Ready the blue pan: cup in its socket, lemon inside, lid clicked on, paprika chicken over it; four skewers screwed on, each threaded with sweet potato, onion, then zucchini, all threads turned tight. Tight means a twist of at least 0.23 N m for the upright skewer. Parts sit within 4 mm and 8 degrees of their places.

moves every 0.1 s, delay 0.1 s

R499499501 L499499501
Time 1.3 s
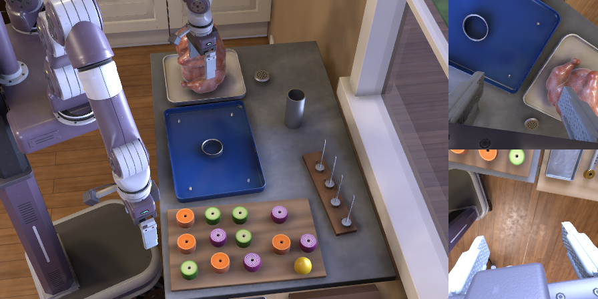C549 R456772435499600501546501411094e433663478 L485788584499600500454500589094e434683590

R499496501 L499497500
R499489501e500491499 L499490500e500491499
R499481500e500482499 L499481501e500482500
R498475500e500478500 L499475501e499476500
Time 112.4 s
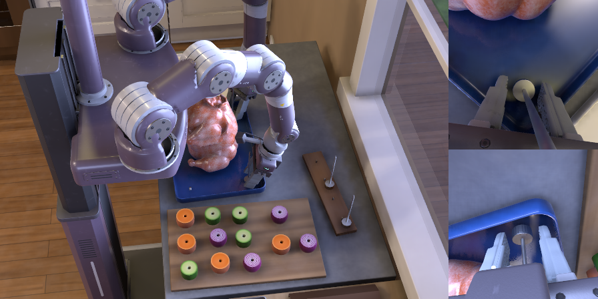C549 R518840520462593500499500400040e521721506 L507841587473593475433500574040e515718596

hold
hold
R499499499501500500460 L499499500500500500460
hold
hold
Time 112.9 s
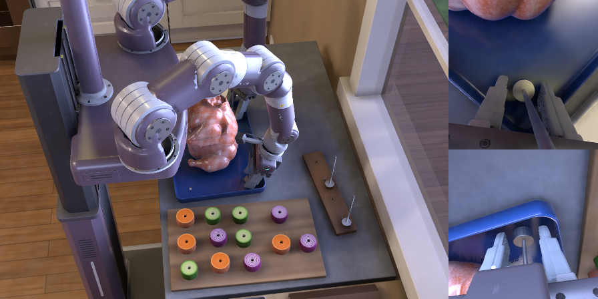C549 R518841520462593501499500400026e521721506 L507841587473593475433500574027e515718596

R499499499500501500500 L499499499500501500500
R500499499500506500500 L499499499500506500500
R500499499500511500500 L499499499500512500500
R500499499500514500500 L500499499500515500500
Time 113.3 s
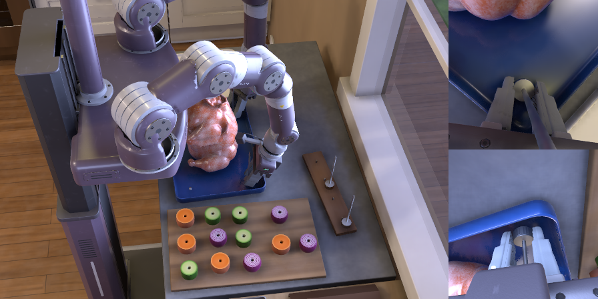C549 R518841521462592503493500400025e521721505 L507841587471593477437500578025e516718595

R500499499500515499500 L500499499500515500500
R500499498500516499500 L500499499500515499500
R500499498500516500500 L499499499500515499500
R499499498500516501500 L499499499500515500500
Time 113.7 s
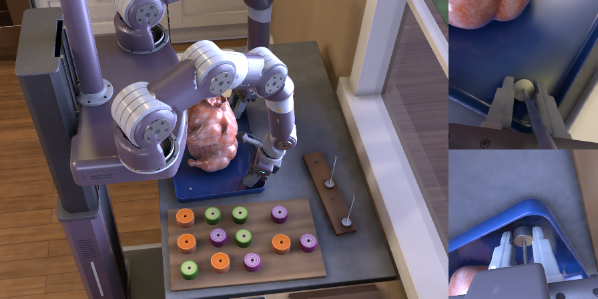C549 R518841521464593511472501404025e522720503 L507841587467593484456500590025e517718591

R499499498500515500500 L499499499499515500500
R499499499499515500500 L499499499499515500500
R499499499499516500500 L499499499500515500500
R499499499500516500500 L499499499500516500500
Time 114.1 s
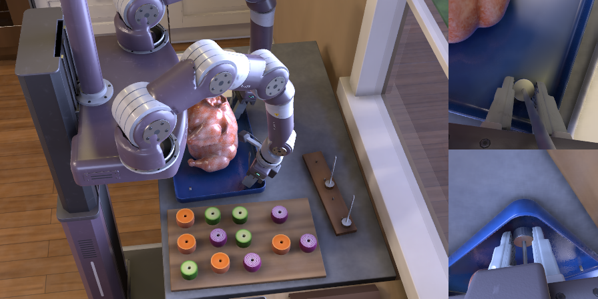C549 R518841520467593519452501412025e522719500 L507841587464593491476500597025e519718588

R499499498500515500500 L500499499500515499500
R499499498500510501500 L500499499500509499500
L500499499500503500500
hold
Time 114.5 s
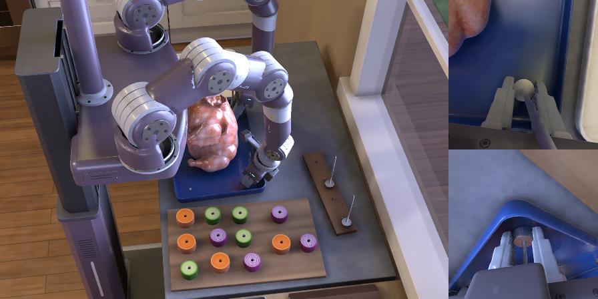C549 R518841521471592524438501421025e522719498 L507841587463593497492500600025e520718585

hold
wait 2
R499499499499501500515 L499499499500501500515
hold
hold
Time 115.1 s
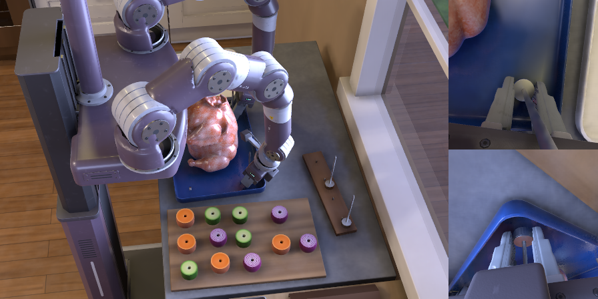C549 R518841520471593524438500422040e522719499 L507841587463593497493500600038e520718585

hold
R499499499500493500500 L499499499500494499500
R498499499500482500500 L499499498500482499500
R498499499499474501500 L499499499500473500500
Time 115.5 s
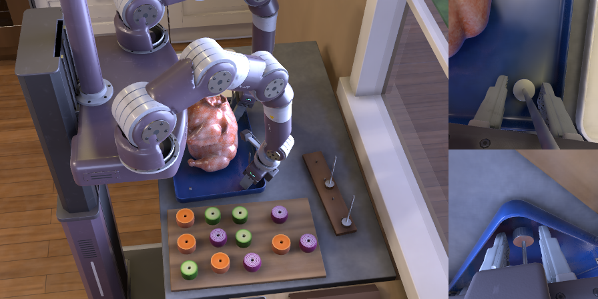C549 R518840520469593521444500417040e522719500 L507841587464593495486500599040e519718587

R499500500499471500500 L499499500499471500500
R499500500500471500500 L499499500499471500500
R499499499500470500500 L499499499500470500500
R499499498500477500500 L499499499500477500500
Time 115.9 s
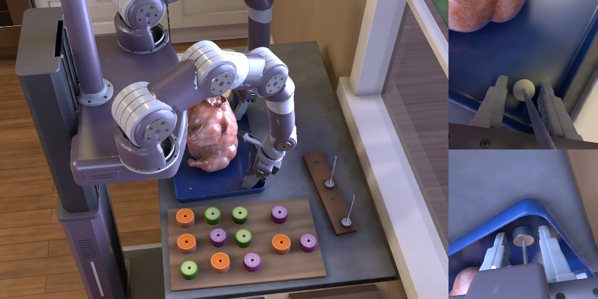C549 R518841520462592506483500401040e522721505 L507841587469593480446500584040e516718595

R499499499500489500500 L500499499500489500500
hold
hold
L499499499
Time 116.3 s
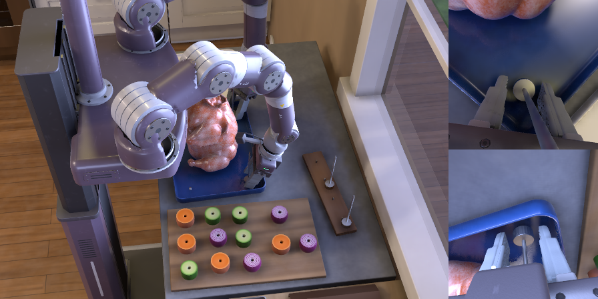C549 R518840520462592500499500400040e521721507 L508841587472593475433500574040e515718596

R499499499500500500460 L499499499500500500460
hold
L499499500
L499499499
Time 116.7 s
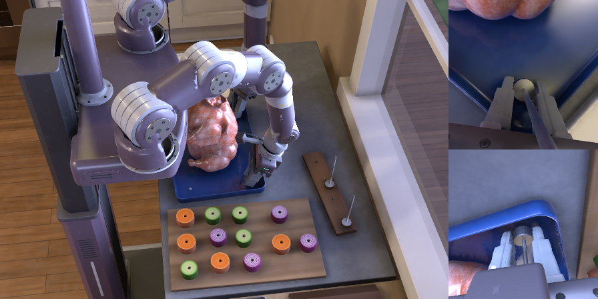C549 R518840520462592500499499400025e521721507 L507841587472593475433500574025e515718596

R499500499501503500500 L499499499500503499500
R499500499501508500500 L499499499500508499500
R499500499500511500500 L499499499500511500500
R500499499499512500500 L499499499500512500500
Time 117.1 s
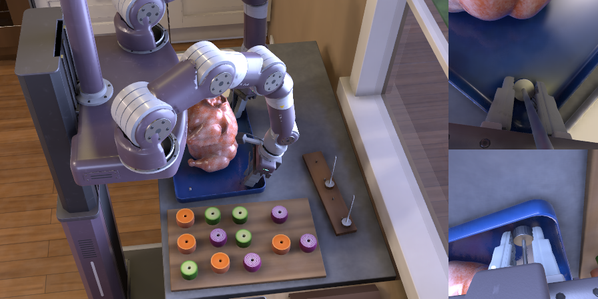C549 R518840520462592503492501400025e522721505 L507841587471593477439500579025e515718595

R500499499499513500500 L499499499500512500500
R500499499500513500500 L499499499500512500500
R499499499500510499500 L499499498500510500500
hold
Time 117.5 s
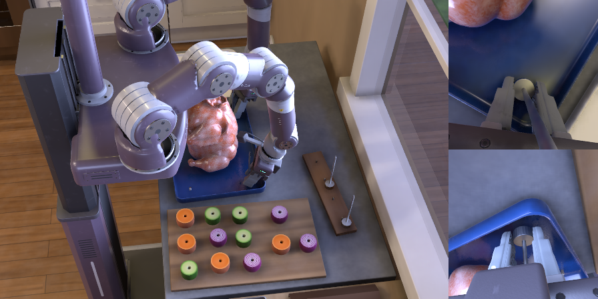C549 R518840521463592510475500403025e522720504 L507841587467593482452500588025e517718592

hold
R499499499500505501500 L499499499
R499499499500509501500
R499499499500510500500
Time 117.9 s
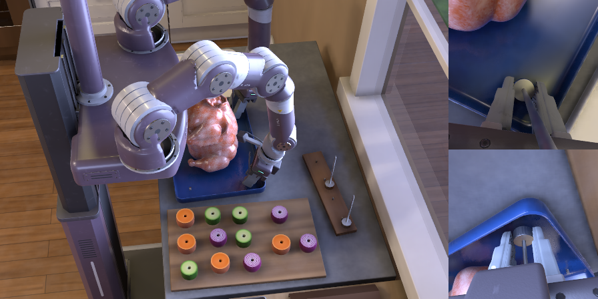C549 R518840521463592512469500405025e523720503 L507841587467593483454500589025e517718592

R500499498500509500500
R500499498500506500500
hold
hold
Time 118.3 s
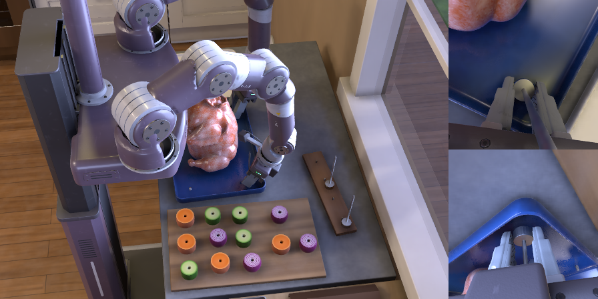C549 R518840521465592515460500408025e523720502 L507841587467593483454500589025e517718592

R499499499500501500515 L499499499500501500515
hold
hold
hold
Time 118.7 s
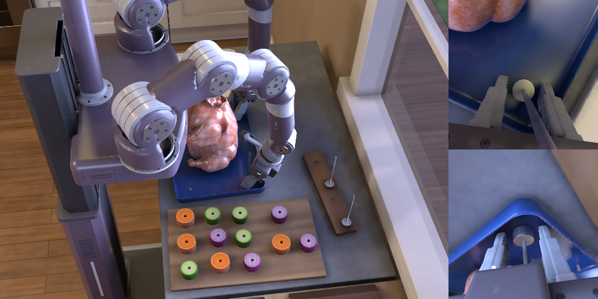C549 R518840520465592516459500409040e523720502 L507841587467593483455500589040e517718592

R499497499 L499497499
R499484499 L499486499
R499468499 L502473500500498499500
R499452499 L512464507501489497500
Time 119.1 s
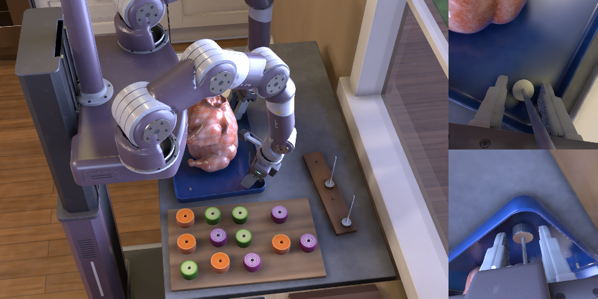C549 R518836521465592516459500409040e523713502 L507837587467593483455500589040e517713592

R498442499 L523461515503480495500
R498438499500499500500 L533464518505474494500
R501440497499497500500 L538468516505471494500
R514449489498490498500 L538469509506470494500
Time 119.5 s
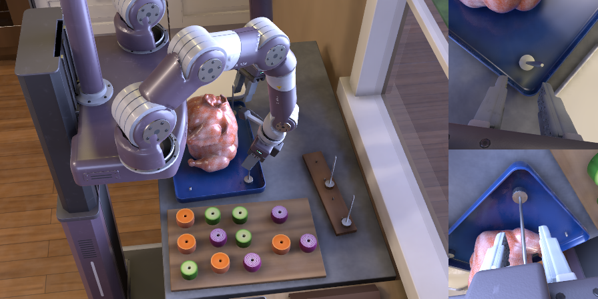C549 R518812520466593516460501408040e519689499 L519822593480596480430500571040e514698596

R529460480498481496500 L537468502507470495500
R542473472498474494500 L533466492508470496500
R549484468498470492500 L528465484508470496500
R551491466499468490500 L522465474508469497500
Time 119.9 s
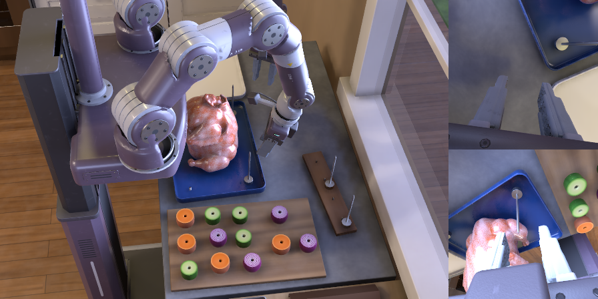C549 R532797512470595505488501401040e521680493 L534808593495599486406500534040e514685588

R551495467500467489500 L516466466508470498500
R550499467500467490500 L508472460507474499500
R551501467501466490500 L503479460505478500500
R552504467503467490500 L500487468504484501500
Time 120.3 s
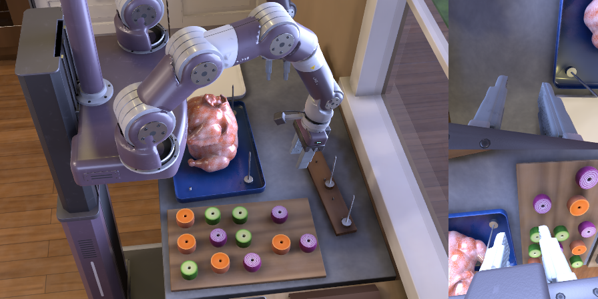C549 R554796499484599495535501406040e526682487 L540796579501600497400501494040e514672572

R553507467504468491500 L499493477502490501500
R549511469504472492500 L499498488
R543512473504477494500
R532511479503484495500 L498500500500500500500
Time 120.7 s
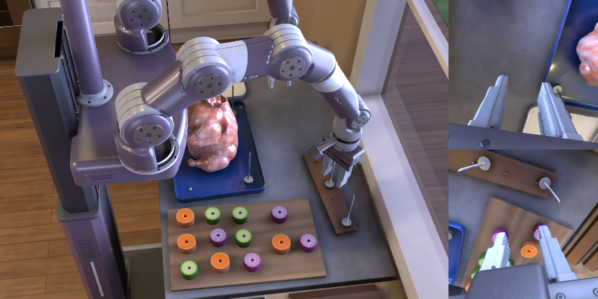C549 R575799486496600498571501430040e533690477 L540793571500600500402500481040e514671567

R521508486501490497500
R510504493500495498500
hold
R499500499
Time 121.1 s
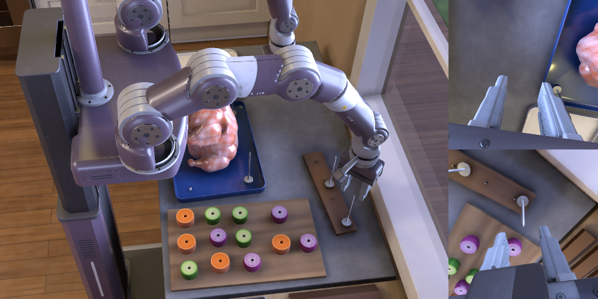C549 R583803481500600500580500440040e535694474 L540793571500600500402500481040e514671567

hold
hold
hold
R499499501 L499499500
L499499501
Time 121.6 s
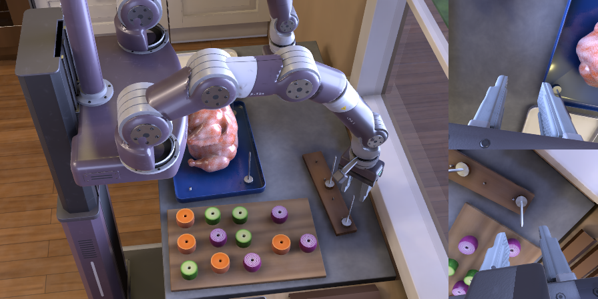C549 R583803481500600500580500440040e535694474 L540793571500600500402500481040e514671567

hold
hold
hold
R500507502501500500484
R501516503
